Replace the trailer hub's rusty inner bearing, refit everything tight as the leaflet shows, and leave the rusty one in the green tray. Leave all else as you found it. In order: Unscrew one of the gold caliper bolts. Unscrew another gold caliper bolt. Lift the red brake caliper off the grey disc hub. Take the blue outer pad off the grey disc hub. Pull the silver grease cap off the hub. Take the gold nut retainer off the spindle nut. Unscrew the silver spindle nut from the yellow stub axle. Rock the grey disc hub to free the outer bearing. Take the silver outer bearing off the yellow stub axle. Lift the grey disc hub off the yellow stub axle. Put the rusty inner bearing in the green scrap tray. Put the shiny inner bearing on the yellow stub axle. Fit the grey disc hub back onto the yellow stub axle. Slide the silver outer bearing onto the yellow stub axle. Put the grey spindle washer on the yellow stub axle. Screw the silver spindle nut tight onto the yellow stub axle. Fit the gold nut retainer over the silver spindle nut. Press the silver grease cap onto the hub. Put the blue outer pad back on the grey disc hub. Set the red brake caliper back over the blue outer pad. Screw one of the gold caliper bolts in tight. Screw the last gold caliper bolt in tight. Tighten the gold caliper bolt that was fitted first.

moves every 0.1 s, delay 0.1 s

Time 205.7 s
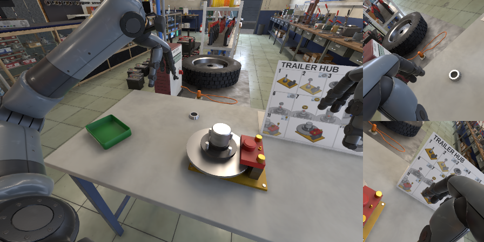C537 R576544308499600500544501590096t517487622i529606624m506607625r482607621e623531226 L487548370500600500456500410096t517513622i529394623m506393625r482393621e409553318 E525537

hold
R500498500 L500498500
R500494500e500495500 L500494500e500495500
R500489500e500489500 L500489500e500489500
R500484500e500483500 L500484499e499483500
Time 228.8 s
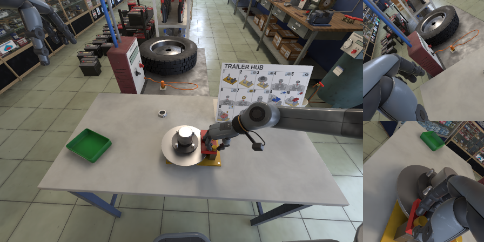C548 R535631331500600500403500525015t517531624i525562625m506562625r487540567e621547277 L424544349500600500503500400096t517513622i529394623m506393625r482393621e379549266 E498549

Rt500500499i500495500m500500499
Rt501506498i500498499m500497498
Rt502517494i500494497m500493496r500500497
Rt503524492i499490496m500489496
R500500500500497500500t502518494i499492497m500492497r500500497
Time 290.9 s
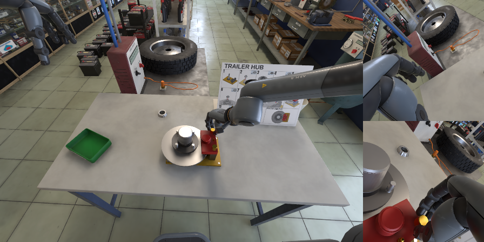C548 R536630352500600500460500591016t516531623i525564624m506563625r486543557e605527292 L425544349500600500503500400096t517513622i529394623m506393625r482393621e379549266 E498549

Rt500498500i500502500m500502500
Ri500499500
Rt500498500i500499500m500502500r500499502
Rt501498500i500501500r500498506
Rr500498507
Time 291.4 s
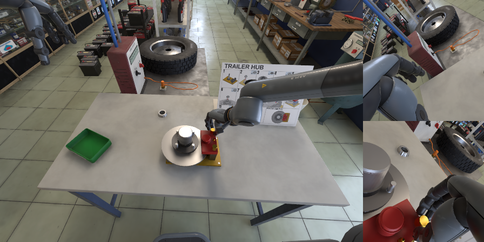C548 R536630352500600500460500591020t516529623i525565624m506566625r487542559e605527292 L425544349500600500503500400096t517513622i529394623m506393625r482393621e379549266 E498549

Rr500499506
Rr500500504
R499491499500501500500t500493501i501507501m500506500
R497475496500503500500t500488501i501512501m500511500
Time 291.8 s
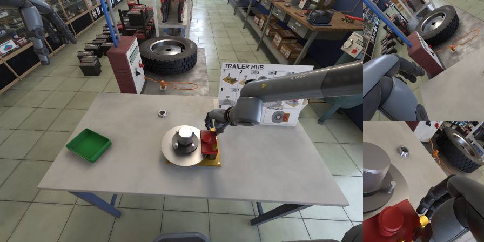C548 R536628352500600500460500592025t517526623i525568624m506568625r487541566e605526291 L425544349500600500503500400096t517513622i529394623m506393625r482393621e379549266 E498549

R490473486499510499500
R479486474499522499500e494499506
R477496474500524499500
R487499487501513500500
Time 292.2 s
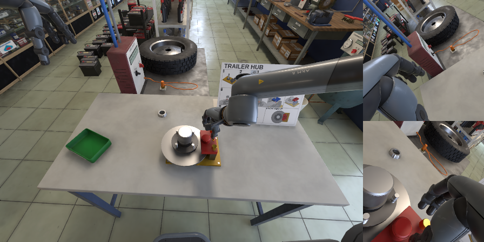C548 R529621344500600500485500599045t517516624i526578625m506577625r487541566e603524293 L424544349500600500503500400096t517513622i529394623m506393625r482393621e379549267 E498549

R496501497
hold
hold
hold
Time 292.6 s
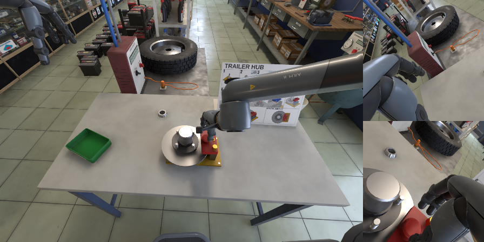C548 R528621343500600500488500599045t517516624i526578625m506578625r487541566e602524293 L424544349500600500503500400096t517513622i529394623m506393625r482393621e379549266 E498549

R500511498
R500521498500499500500
R500523499
R501519500
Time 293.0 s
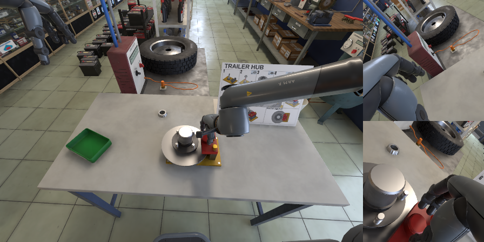C548 R528628342500600500487500599045t517516624i526578625m506578625r487541566e602528296 L425544349500600500503500400096t517513622i529394623m506393625r482393621e379549266 E498549

R501511499
hold
hold
Rt500506500i500496500m500497500
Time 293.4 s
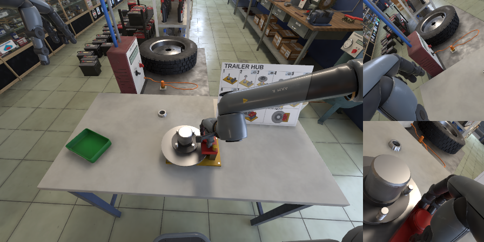C548 R528631342500600500487500599045t517516624i526578625m506578625r487541566e601530297 L425544349500600500503500400096t517513622i529394623m506393625r482393621e379549266 E498549

Rt500508500i499494500m500495500
Ri499494500m500495500
R500500500t500506500i499493500m500494500
Rt500502500i500499500m500494500
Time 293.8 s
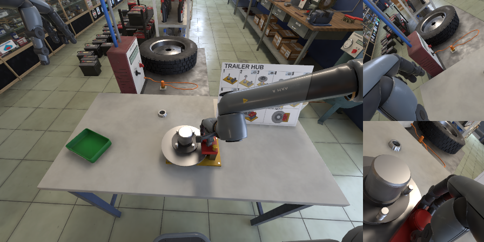C548 R528631342500600500487500599032t516523624i526572626m506571625r487541566e601530297 L425544349500600500503500400096t517513622i529394623m506393625r482393621e379549266 E498549

Ri500497499m500499499
Rt502523493i499486496m500490496r500500499
Rt505540483i498478493m500482492r500500497
Rt506542481i498477493m500480492
Ri498476492r500500497
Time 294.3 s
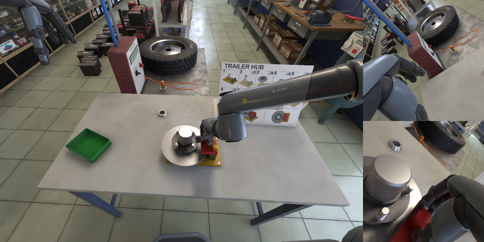C548 R528631342500600500487500599028t516526623i526571625m506570624r487541564e601530297 L425544349500600500503500400096t517513622i529394623m506393625r482393621e379549266 E498549

Rm500479492r500500497
hold
Rr500500497
hold
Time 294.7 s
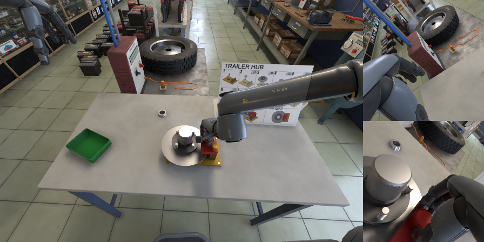C548 R528631342500600500486500599028t516526623i526571625m506570624r487541561e601530297 L425544349500600500503500400096t517513622i529394623m506393625r482393621e379549266 E498549

Rr500501497
hold
R501499500
Rr500501499
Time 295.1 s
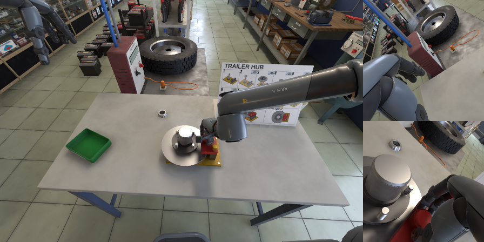C548 R528631342500600500487500599028t516526623i526571625m506570624r487542558e601530297 L425544349500600500503500400096t517513622i529394623m506393625r482393621e379549266 E498549

hold
R500499500
hold
R500497500
R500494500
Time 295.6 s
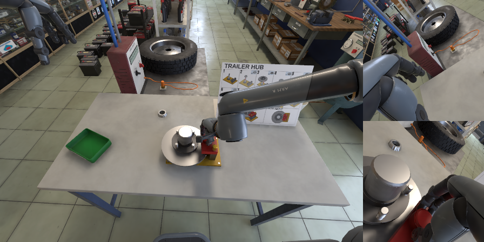C548 R528631342500600500487500599028t516526623i526571625m506570625r486543557e601529297 L425544349500600500503500400096t517513622i529394623m506393625r482393621e379549266 E498549

R500492500
R500491499t507542479i498474491m500478490
R499491499t508547475i498472490m500475488
Rt509551470i497469488m500473486
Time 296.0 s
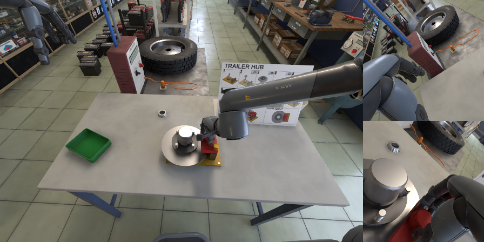C548 R528628342499600500487500599028t516527623i526571625m506570625r486543557e602528295 L424544349500600500503500400096t517513622i529394623m506393625r482393621e379549266 E498549

R500496500t509552467i497468487m500471485
Rt510552468
R500498500500500499500
hold
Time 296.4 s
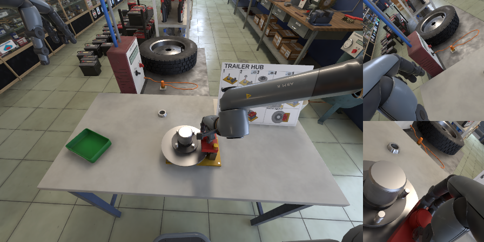C548 R528627342500600500487500599027t516527623i526571625m506571625r486543557e602528295 L425544349500600500503500400096t517513622i529394623m506393625r482393621e379549266 E498549

hold
R500489499
R501479499
R505473500
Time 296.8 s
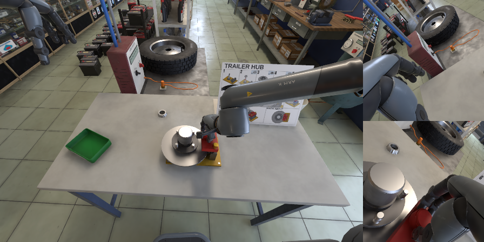C548 R528623342500600500487500599027t516527623i526571625m506570625r486543557e603526293 L425544349500600500503499400096t517513622i529394623m506393625r482393621e379549266 E498549

R513473502
R532481504 L500499499
R549493507
R553508507e524506466
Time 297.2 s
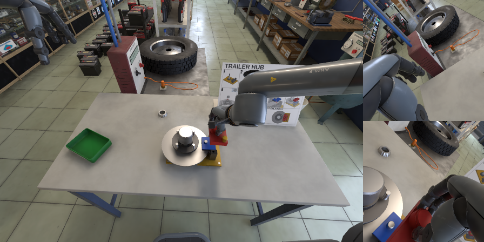C548 R542616344500600500487500599027t516527623i526571625m506570625r486543557e613524280 L424544349501600500503500400096t517513622i529394623m506393625r482393621e379549266 E498549

R547522505e516508478
R526537503e503511502
R507548501
R498550499
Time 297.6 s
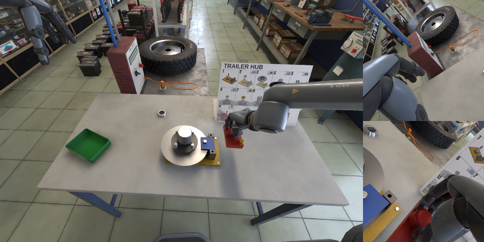C548 R554632346500600500486500599027t516527623i526571625m506570625r486543557e615529280 L424544349500600500503500400096t517513622i529394623m506393625r482393621e378549266 E498549

R498545499
R500532499
R500519498
R499507498
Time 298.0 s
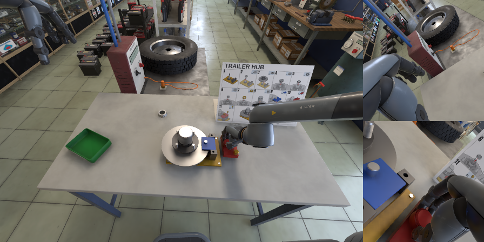C548 R554647346500600500486500599027t516527623i526571625m506570625r486543557e612537287 L424544349500600500503500400096t517513622i529394623m506393625r482393621e379549266 E498549

R499501499
hold
R499499500
hold
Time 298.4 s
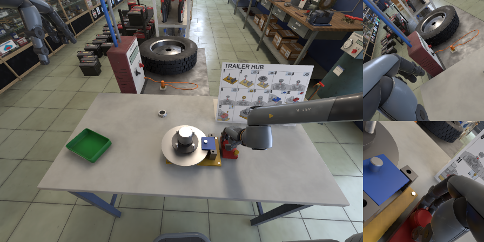C548 R554648346500600500486500599027t516527623i526571625m506570625r486543557e613537287 L424544349500600500503500400096t517513622i529394623m506393625r482393621e379549266 E498549

hold
R500500499t504530489i499483496m500484494
Rt501500500i500499500m500499500
Rt500499500i500501500m500501500
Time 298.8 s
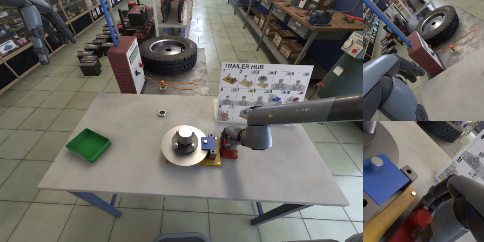C548 R554648346500600500486500599029t516525624i526572625m506571625r486543557e612538287 L424544349500600500503500400096t517513622i529394623m506393625r482393621e379549266 E498549

Rt500499500i500501500m500501500
Rt500500499i500502500m500502500
Rt500499500i500502500m500502500
Rt500490499i501508499m500508499r500499504
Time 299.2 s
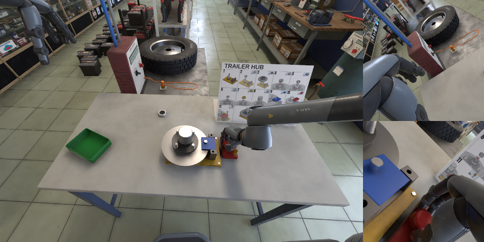C548 R554648346500600500486500599034t516523623i526574625m506574625r486543557e612538287 L424544349500600500503500400096t517513622i529394623m506393625r482393621e379549266 E498549

Rt500489500i501509500m500509500r500498506
Rt500493500i500505500m500505500r500498507
Rt500499500i500499500m500499500r500499505
Ri500496500m500497500r500500504
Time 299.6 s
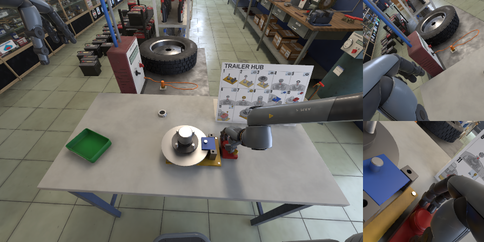C548 R554648346500600500486500599050t516514623i527581625m506581625r487540564e612538287 L424544349500600500503500400096t517513622i529394623m506393625r482393621e379549266 E498549

hold
hold
hold
R500484500t500502501i500497500m500497500
R500468501t500505501i500495500m500495500
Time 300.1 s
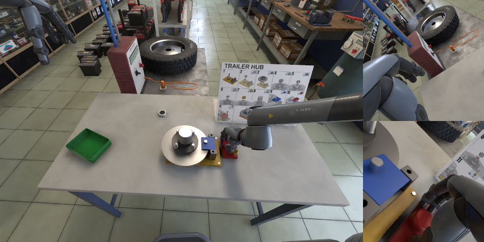C548 R554647345500600500486500599046t516515623i526578625m506578625r487541567e613536286 L424544349500600500503500400096t517513622i529394623m506393625r482393621e379549266 E498549

R499462500t500504500i500495500m500495500
R496464499t500505500i499494500m500495500e504481485
R487468498500503500500t500505500m500496500e499484494
R476473498500505500500t500501500i500499500m500499500e493489505
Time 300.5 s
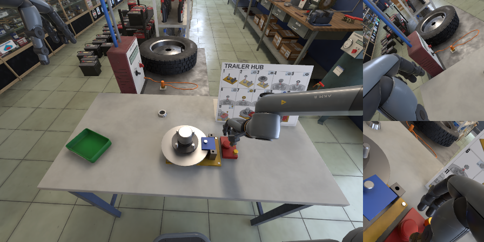C548 R553631346500600500487500599034t516520624i526571625m506572625r487541567e614528281 L424544349500600500503500400096t517513622i529394623m506393625r482393621e379549267 E498549

R465484497499507500500t501509498i500495499m500495499r500500499e484494520
R458494496499508500500t500502500i500499500m500499500r500499500e475498532
R455499496500509500500e468500537
R458500495500509500500i500502500r500500501
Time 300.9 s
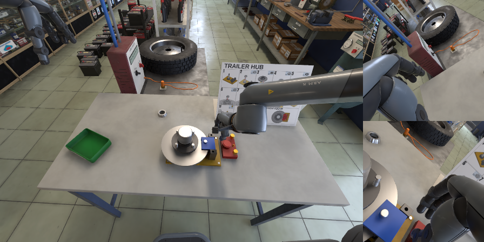C548 R537625344500600500498500600026t517526623i525568625m506569624r487540566e604527293 L424544349500600500503500400096t517513622i529394623m506393625r482393621e379549266 E498549

R474500497t500499500
hold
R501500499500500500500
hold
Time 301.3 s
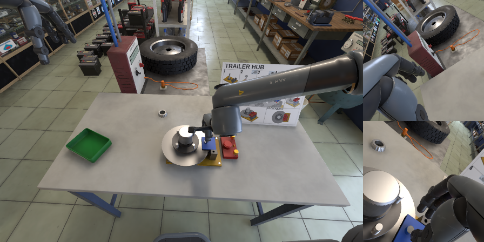C548 R528625343500600500505500600029t517524624i526570624m506569625r487540567e599527298 L424544349500600500503500400096t517513622i529394623m506393625r482393621e379549266 E498549

R501502499 L501500500
R500512499
R499523499
R500524500
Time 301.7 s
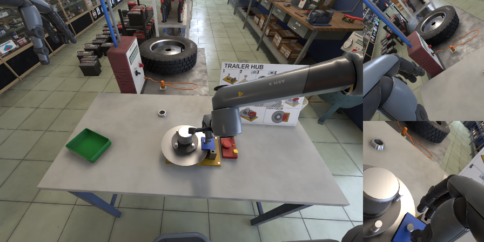C548 R528629343500600500505500600029t517524624i526570624m506569625r487540567e598530300 L425544349500600500503500400096t517513622i529394623m506393625r482393621e379549267 E498549

R501520500
R501511499
R500503499
hold
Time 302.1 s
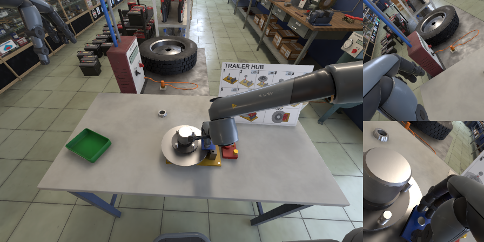C548 R528636342500600500505500600029t517524624i526570624m506569625r487540567e596533301 L425544349500600500503500400096t517513622i529394623m506393625r482393621e379549266 E498549

Rt500503500i500498500m500497500
R500500500t500505500i500496500m500495500
Rt500505500m500495500 L500500500
Rt500504500i500496500m500495500
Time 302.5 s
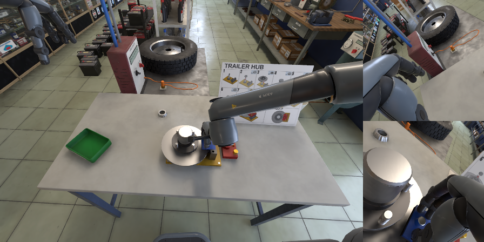C548 R528636342500600500505500600022t517527624i525567624m506566625r487540567e597533302 L425544349500600500503500400096t517513622i529394623m506393625r482393621e379549266 E498549

Rt500504500i500496500m500495500
Rt500504500i500496500m500495500
Rt500504500i500496500m500494500
Rt500504500i500496500m500494500
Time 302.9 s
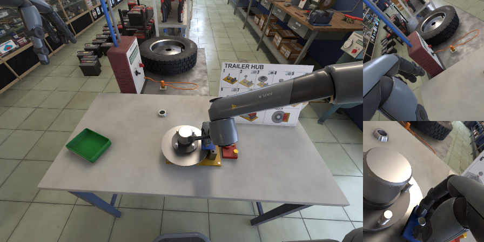C548 R528636342500600500505500600012t517532624i525562624m506560625r487540567e597533302 L424544349500600500503500400096t517513622i529394623m506393625r482393621e379549266 E498549

Rt500504500i500496500m500499500
Rt500500499
Rt501507498i500498499m500495498r500500499
Rt501512496i500495498m500492497r500500497
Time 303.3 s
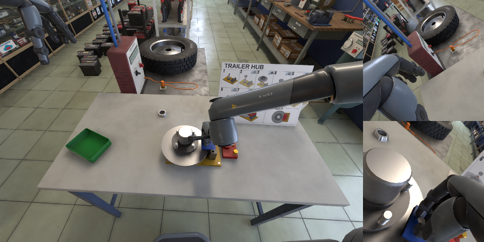C548 R528636342500600500505500600008t517534623i525560625m506557625r487540567e597533302 L424544349500600500503500400096t517513622i529394623m506393625r482393621e379549266 E498549

Rt501513496
Ri500494498r500500497
Rr500500497
Rr500500497
Rr500500497
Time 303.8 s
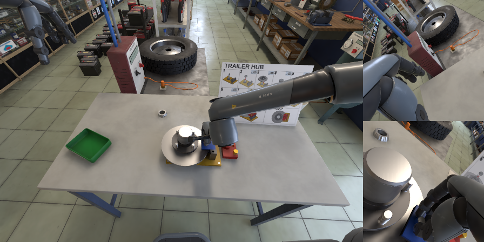C548 R528636342500600500505500600006t517535623i525559624m506555625r487540562e597533302 L424544349500600500503500400096t517513622i529394623m506393625r482393621e379549266 E498549

hold
Rr500500497e508511497
Re517524493
R501499501e519528491
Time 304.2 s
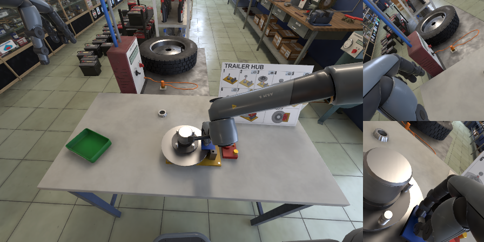C548 R528636342500600500505500600006t517535623i525559624m506555625r487540559e600538300 L424544349500600500503500400096t517513622i529394623m506393625r482393621e379549266 E498549

Rr500501499e517530490
Re515528490
R500500500501500500500e513528490
Rr500501499e512529489
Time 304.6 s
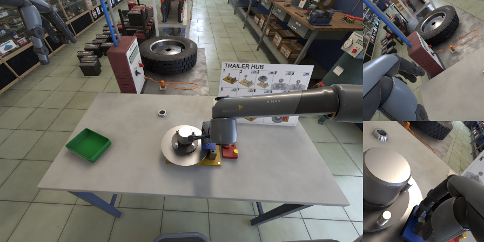C548 R528636342500600499505501600005t517535623i525559624m506555625r487541558e606551296 L424544349500600500503500400096t517513622i529394623m506393625r482393621e379549266 E498549

R500499500e510530488
Re508531487
Re506531487
R500500501501500500500e504531487
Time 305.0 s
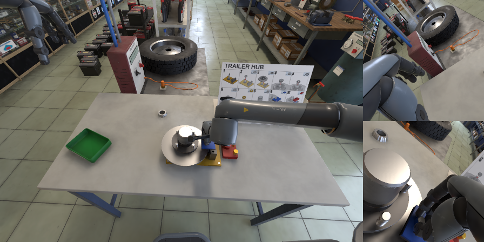C548 R528636342500600499505501600005t517535623i525559624m506555625r487542557e610564290 L424544349500600500503500400096t517513622i529394623m506393625r482393621e379549266 E498549

R500499501e503531486
Re501532485
Re499533484
R500500501501500499500e497535483
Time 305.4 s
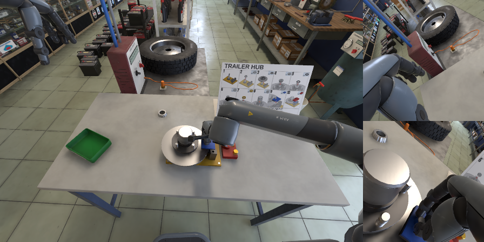C548 R528636342500600499505501600005t517535623i525560624m506555625r487542557e611579284 L424544349500600500503500400096t517513622i529394623m506393625r482393621e379549266 E498549

Re495534483
R501497500e494530483
R501490500e496516491
R500483500e499501500
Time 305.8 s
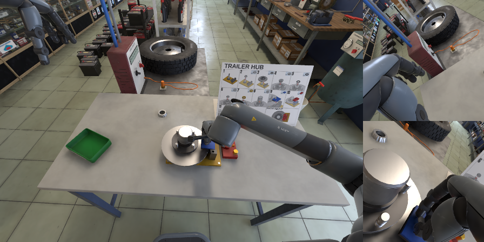C548 R528635342500600500505500600005t517535623i525560624m506555624r487542557e609590278 L424544349500600500503500400096t517513622i529394623m506393625r482393621e379549266 E498549

R501478499t500512496i499493498r500501500e502493504
R505476494m500496498e506490501
R516481481t501513496m500495498e517486487
R527487469t501515495i499491497m500494497
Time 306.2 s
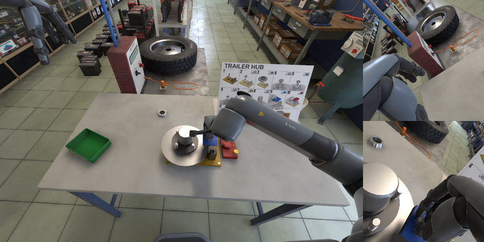C548 R530625340500600500505500600005t517536623i525560625m506555625r486543557e613586276 L424544349500600500503500400096t517513622i529394623m506393625r482393621e379549266 E498549

R534494461t502516494i499490496m500493496
R535499460
R527503469
R517505479e513475474
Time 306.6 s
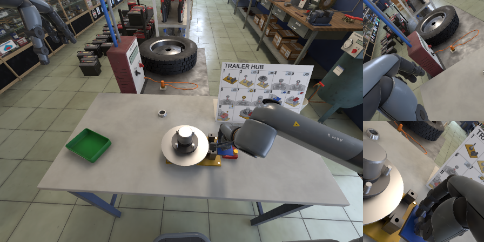C548 R544624325500600501505499600004t517536623i525560624m506555624r486543557e625571259 L424544349500600500503500400096t517513622i529394623m506393625r482393621e379549267 E498549

R513505483e509477479
R512505484499499500500e506494472
R512515487e501517467
R510533491e497526474
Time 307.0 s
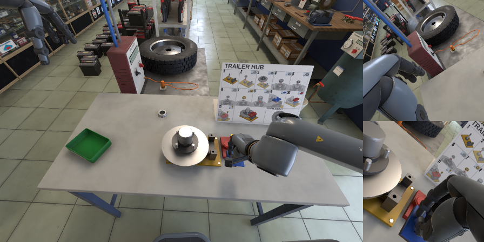C548 R551627317499600500505500600004t517536623i525560624m506555624r486543557e628569246 L424544349501600499503499400096t517513622i529394623m506393625r482393621e379549266 E498549

R505543496
R501543499
R499534500
R499522500
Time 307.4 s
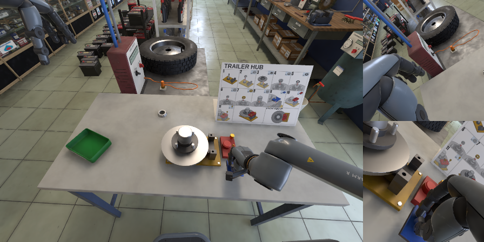C548 R552645316500600500505500600004t517536623i525560624m506555624r486543557e626579242 L424544349500600500503500400096t517513622i529394623m506393625r482393621e379549266 E498549

R500511499
R501503499
hold
hold
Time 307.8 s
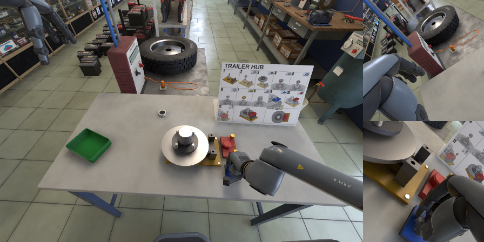C548 R552650316500600500505500600004t517536623i525560624m506555624r486543557e625581242 L424544349500600500503500400096t517513622i529394623m506393625r482393621e379549266 E498549

hold
Rt501508498i500495499m500497499
R500498500t500499500i500499500m500499500
Ri500501500m500501500
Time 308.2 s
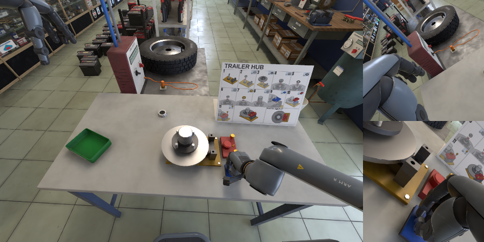C548 R552650316500600500505500600005t517536623i525560625m506555625r486543557e625580242 L424544349500600500503500400096t517513622i529394623m506393625r482393621e379549266 E498549

Rt500499500i500501500m500502500
Rt500499500i500502500m500503500
Rt500498500i500503500m500503500
Rt500491500i501508500m500511500r500499504
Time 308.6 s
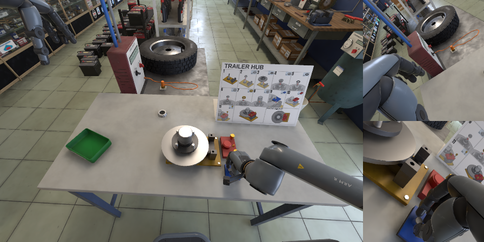C548 R552649316500600500505500600010t517534623i525562625m506557625r486543557e625580242 L424544349500600500503500400096t517513622i529394623m506393625r482393621e379549266 E498549

Rt500491500m500512500r500499505
Rr500499505
R500501499i500501500r500499505
Rr500499504
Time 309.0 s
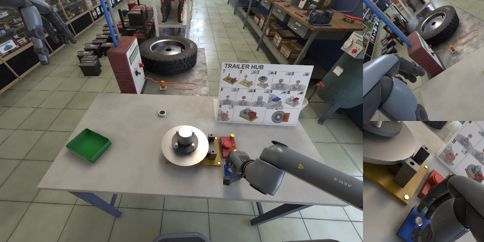C548 R552649316500600500505500600028t517525623i526570625m506569625r487542562e625580242 L424544349500600500503500400096t517513622i529394623m506393625r482393621e379549266 E498549

Rr500499504
hold
hold
R500482500
